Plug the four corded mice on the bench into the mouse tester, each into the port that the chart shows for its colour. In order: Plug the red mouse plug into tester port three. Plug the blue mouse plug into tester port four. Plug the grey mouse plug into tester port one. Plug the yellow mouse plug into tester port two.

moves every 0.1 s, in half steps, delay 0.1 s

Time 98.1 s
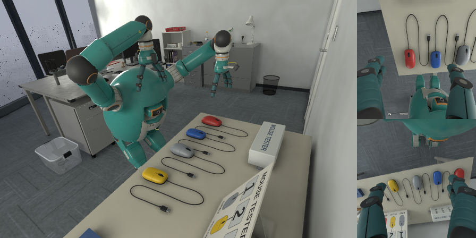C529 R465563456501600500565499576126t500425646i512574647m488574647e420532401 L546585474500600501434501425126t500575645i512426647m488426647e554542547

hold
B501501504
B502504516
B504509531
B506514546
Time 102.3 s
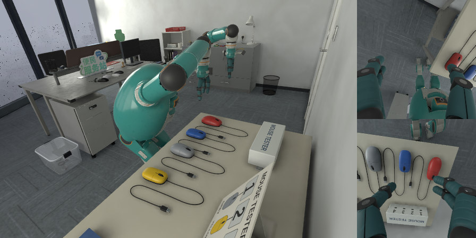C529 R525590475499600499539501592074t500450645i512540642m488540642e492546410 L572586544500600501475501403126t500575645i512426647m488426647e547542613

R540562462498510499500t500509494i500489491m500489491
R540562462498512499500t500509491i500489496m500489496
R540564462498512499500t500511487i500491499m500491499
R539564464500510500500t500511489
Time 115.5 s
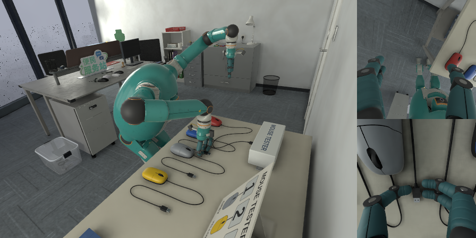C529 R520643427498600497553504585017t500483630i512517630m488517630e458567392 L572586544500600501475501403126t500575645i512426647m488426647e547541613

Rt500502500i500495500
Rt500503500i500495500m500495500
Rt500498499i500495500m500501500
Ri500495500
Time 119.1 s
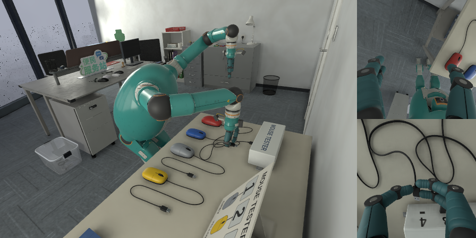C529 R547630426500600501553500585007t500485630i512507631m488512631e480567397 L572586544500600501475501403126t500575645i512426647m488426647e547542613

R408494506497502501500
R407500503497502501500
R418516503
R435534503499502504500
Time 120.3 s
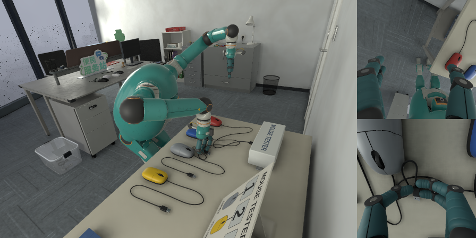C529 R520641428498600497555503584007t500486630i512507631m488512631e457566393 L572585544500600501475501403126t500575645i512426647m488426647e547542613

hold
R508494496
R515488493
R528486489
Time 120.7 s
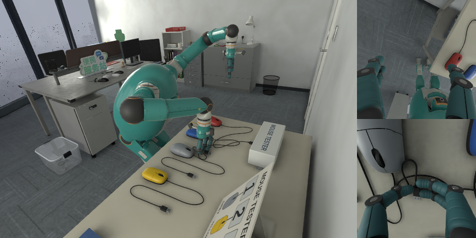C529 R521641427498600497555503584007t500486630i512507632m488513631e457566393 L572585544500600501475501403126t500575645i512426647m488426647e547542613

R537488486
R550494480
R555500478
R546508479
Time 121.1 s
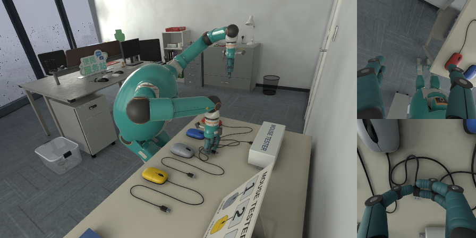C529 R530639423498600497555503584007t500486630i512507632m488513631e463567393 L572585544500600501475501403126t500575645i512426647m488426647e547542613

R535512486
R521514491
R510510495e511494504
R505506498e506496502
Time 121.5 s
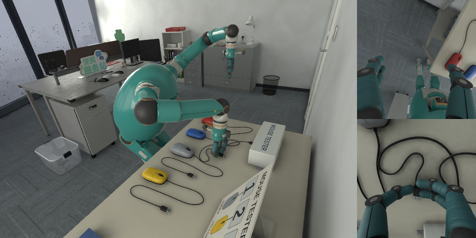C529 R536641420498600497555503584007t500486630i512507632m488513631e469568393 L572586544500600501475501403126t500575645i512426647m488426647e547542613

Re502500501
hold
hold
Rt500513492i500489493m500489494
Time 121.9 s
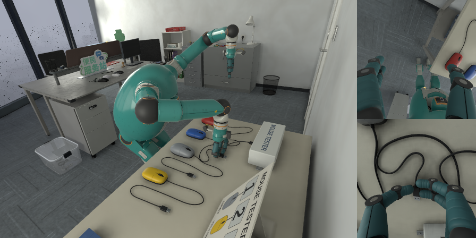C529 R537641420499600497555503584007t500486630i512507632m488513631e470568394 L572586544500600501475501403126t500575645i512426647m488426647e547542613

Rt500505497i500496498m500496498
Rt500499500i500501500m500501500
Rt500498500i500502500m500502500
Rt500496500i500504500m500504500
Rt500495500i500505500m500505500
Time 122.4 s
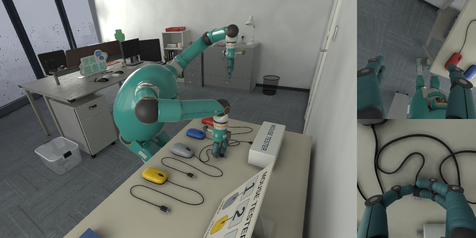C529 R537641420499600497555503584008t500485630i512508632m488513631e470568394 L572585544500600501475501403126t500575645i512426647m488426647e547542613

Rt500491500i500513499m500509500
Rt500494499m500506499
hold
Rt500500499
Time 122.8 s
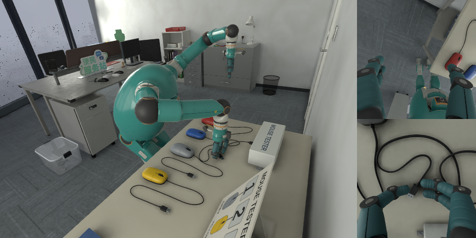C529 R537641420499600497555503584025t500478630i512518631m488521631e470568394 L572585544500600501475501403126t500575645i512426647m488426647e547542613

hold
hold
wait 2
R500494500500508500500
R500488500500518500500
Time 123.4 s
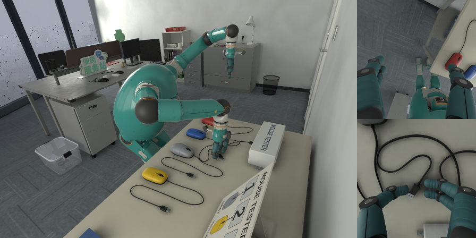C529 R537641420499600497555503584027t500477629i512522631m488522630e470568394 L572585544500600501475501403126t500575645i512426647m488426647e547542613

R500490500500526500500
R500494500500532500500
R500498500500536500500
R502500501500536500500
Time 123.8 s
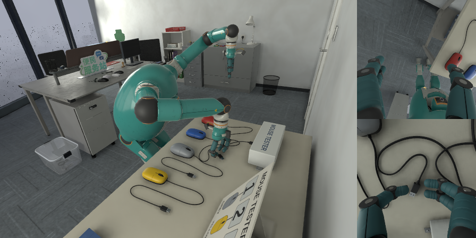C529 R537639420498600497569503573027t500477629i512522631m488522630e470567394 L572585544500600501475501403126t500575645i512426647m488426647e547542613

R501502503500536500500
R499504502500534500500
R500506500500532500500
R500508500500528500500
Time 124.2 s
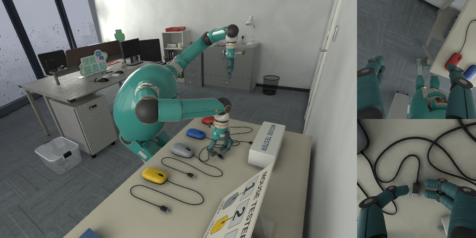C529 R537640421497600498585503552027t500477629i512522631m488522630e470568394 L572586544500600501475501403126t500575645i512426647m488426647e547542613

R500512500500518500500
R500514500
R500512500
R500510500
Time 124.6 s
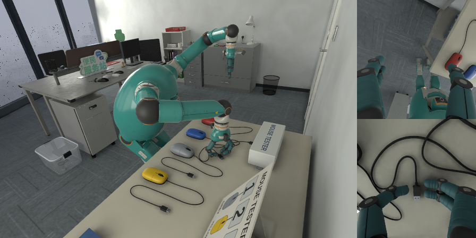C529 R537642421497600499592503540027t500477629i512522631m488522630e470568394 L572585544500600501475501403126t500575645i512426647m488426647e547542613

R500508500
hold
hold
Rt500505500i500496501m500497501
Rt500506500m500496501
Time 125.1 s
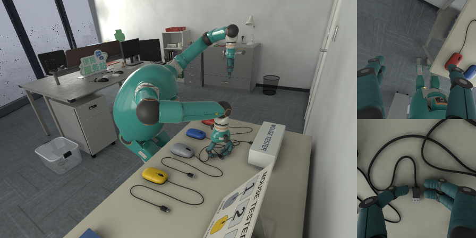C529 R537643421497600499592503540027t500478629i512521630m488521630e471569393 L572585544500600501475501403126t500575645i512426647m488426647e547542613

Ri500496501m500496501
Rt500503500i500495500m500495500
Rt500502500i500495500m500495500
Rt500502500i500495500m500495500
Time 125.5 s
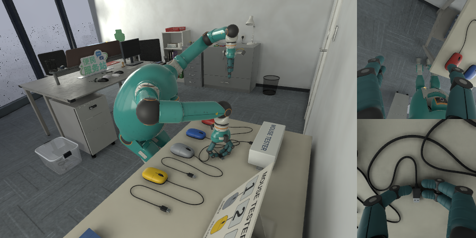C529 R537643421497600499592503540016t500483629i512516630m488516630e471569393 L572586544500600501475501403126t500575645i512426647m488426647e547542613

Rt500503500i500496501m500496501
R498502499t500499500i500496501m500500501
Rt500498500i500496501
Ri500495500m500501500
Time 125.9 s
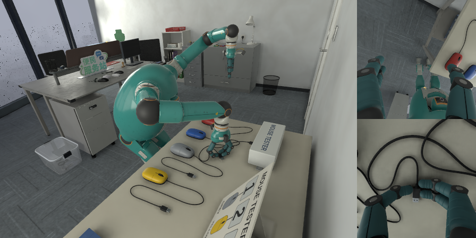C529 R537643421497600499592503540012t500484630i512511631m488514631e471569393 L572586544500600501475501403126t500575645i512426647m488426647e547542613

Ri500495500
Ri500495500
Rt500505498i500499499m500498499
Rt500511495i500496497m500493497
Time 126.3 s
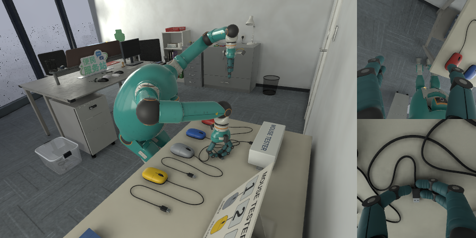C529 R537643421497600499592503540011t500482630i512506631m488514630e471569393 L572585544500600501475501403126t500575645i512426647m488426647e547542613

Rt500516491i500491493m500488494
Rt500515491i500489493m500488494
Rm500488494
R500496500
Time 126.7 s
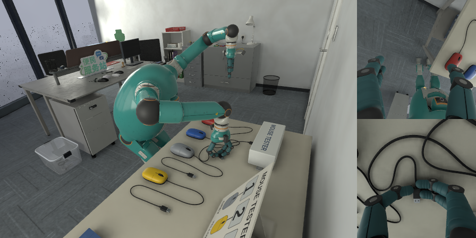C529 R537643421497600499592503540007t500486629i512507630m488513630e471569393 L572585544500600501475501403126t500575645i512426647m488426647e547542613

R500490500t500514491
R500480500m500487494
R502470501
R502460501500492500500
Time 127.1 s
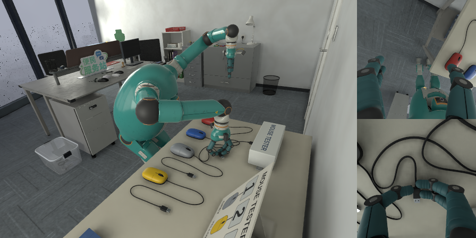C529 R537640421497600499592503540007t500486629i512507630m488513630e470568394 L572585544500600501475501403126t500575645i512426647m488426647e547542613

R506452500500482500500
R518446504503472499500e509484505
R533448510504466500500e524484509
R548464516503462499500
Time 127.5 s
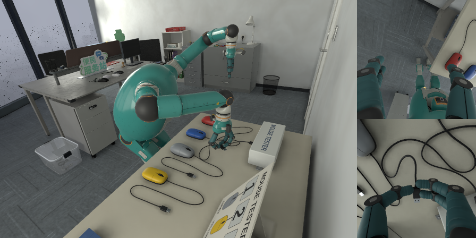C529 R539630421498600499584502554007t500486629i512507630m488513630e470566394 L572585544500600501475501403126t500575645i512426647m488426647e547542613

R557486519503462499500
R563502515503462499500
R561518508503464499500
R549528499503466497500
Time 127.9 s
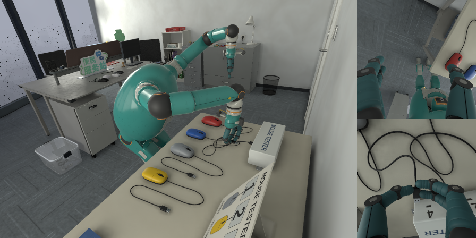C529 R552627425498600501566500575007t500486629i512507630m488513630e481566397 L572586544500600501475501403126t500575645i512426647m488426647e547542613

R538536491503470497500
R526532486501482498500
R522524487
R516512491
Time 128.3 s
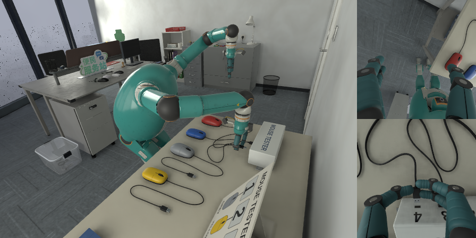C529 R559634423499600502552499586007t500486629i512507630m488513630e488569399 L572585544500600501475501403126t500575645i512426647m488426647e547542613

R511506493500500500500
hold
hold
hold
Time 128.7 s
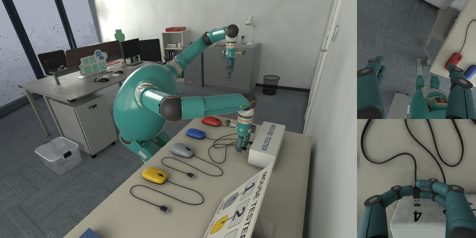C529 R562635422499600502552499586007t500486629i512507630m488513630e490571400 L572585544500600501475501403126t500575645i512426647m488426647e547542613

R503500499499502497500
R506500496500502496500
R508500496
R508500496
R506502496
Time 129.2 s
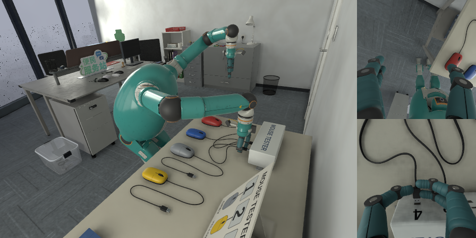C529 R563635421501600502552498585007t500486629i512507630m488513630e490571400 L572585544500600501475501403126t500575645i512426647m488426647e547542613

R506500496
R506500496
R505500498
R505500498
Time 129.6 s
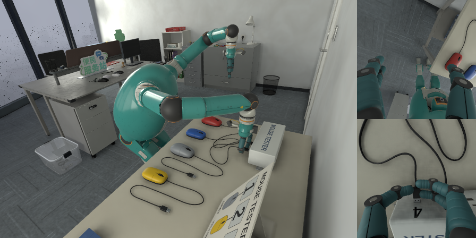C529 R564635420501600502552498585007t500486629i512507630m488513630e491571400 L572585544500600501475501403126t500575645i512426647m488426647e547542613

hold
hold
R506500496
R509500493
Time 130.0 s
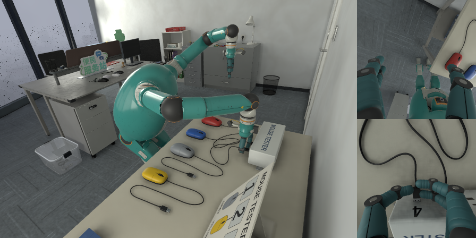C529 R564635420501600502552498585007t500486629i512507630m488513630e491571400 L572585544500600501475501403126t500575645i512426647m488426647e547542613

R512500492
R512500492
R514498490
R517498489
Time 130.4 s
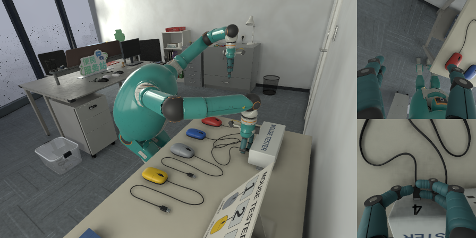C529 R565635419501600502552498585007t500486629i512507630m488513630e492571401 L572585545500600501475501403126t500575645i512426647m488426647e547542613

R514500490e505496504
Re505492504
hold
hold
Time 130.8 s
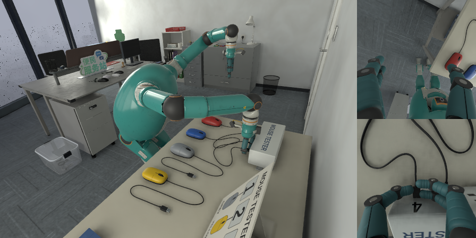C529 R566635419501600502552498585007t500486629i512507630m488513630e493571401 L572585545500600501475501403126t500575645i512426647m488426647e547542613

R503500499
R497500501
R497500501
R497500501
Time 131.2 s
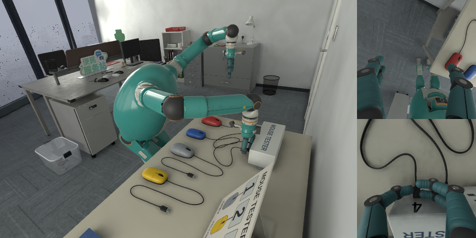C529 R566635419502600502552498585007t500486629i512507630m488513630e492570401 L572586544500600501475501403126t500575645i512426647m488426647e547542613

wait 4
Rt500509495i500495496m500492496
Rt500500499i500505499m500501498
Rt500494501i500512500m500506500
Rt500493502i500513501m500507500
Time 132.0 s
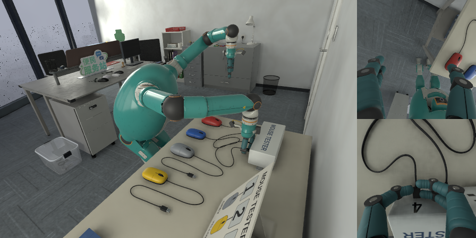C529 R566635419501600502552498585008t500486629i512508630m488513630e492570401 L572586544500600501475501403126t500575645i512426647m488426647e547542613

Rt500493502m500506501
Rt500497500i500504501m500503500
hold
R500498500t500501499m500499500
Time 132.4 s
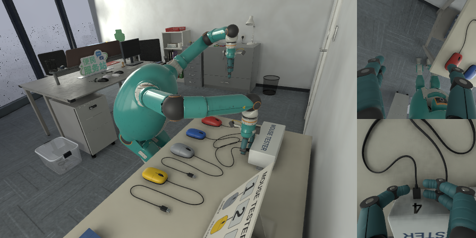C529 R566635419501600502552498585024t500479630i512520631m488520631e492570401 L572585544500600501475501403126t500575645i512426647m488426647e547542613

R497488501
R494476504
R485462505
R473452503
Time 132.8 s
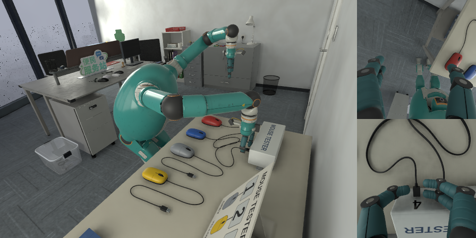C529 R565632420501600502552498585023t500480629i512520631m488519631e491570401 L572586544500600501475501403126t500575645i512426647m488426647e547542613

R452450492
R430456480
R416476468497502501500
R410494462
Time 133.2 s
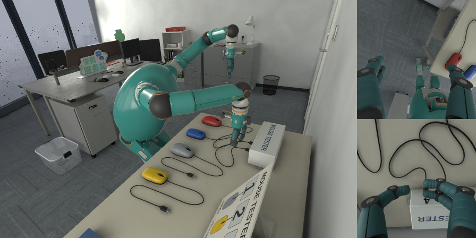C529 R553622417502600501552498585023t500480629i512520631m488519631e482566397 L572586544500600501475501403126t500575645i512426647m488426647e547542613

R407502457499500504500
R407502457499500504500
R407504458
R407504458499502502500
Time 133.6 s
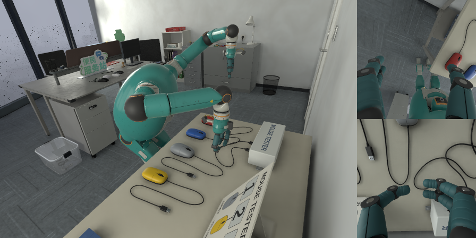C529 R533623408501600500553500585023t500480629i512520631m488519631e462565393 L572586544500600501475501403126t500575645i512426647m488426647e547542613

R407502457497502503500
R407504457
R409508457e413502516
R416516462499500504500e418504518
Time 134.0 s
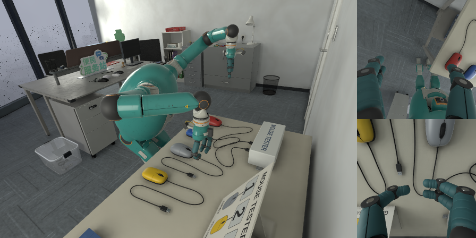C529 R513624399500600498554502584023t500480629i512520631m488519631e441563395 L572586544500600501475501403126t500575645i512426647m488426647e547542613

R436530472e445504516
R458542480
R482538491
R494530498
